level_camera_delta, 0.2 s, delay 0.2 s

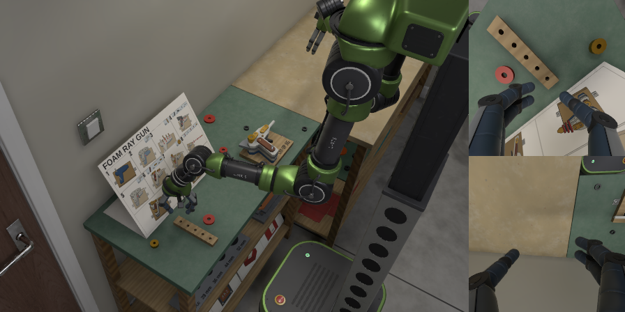R 352 984 1539, -14 97 22, -47 13 -87, 86, tips 0 -52 145, 12 52 147, -12 51 146. L -142 1210 888, 1 100 0, -99 1 -15, 38, tips 0 28 146, 12 -27 147, -12 -27 147. Base. Camera 1281, 2 73 68, 100 -3 0

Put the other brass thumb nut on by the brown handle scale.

R500500500500500500501t500500500i500500500m500500500 L438518418499472501501t500500500i500500500m500500500 B500500500
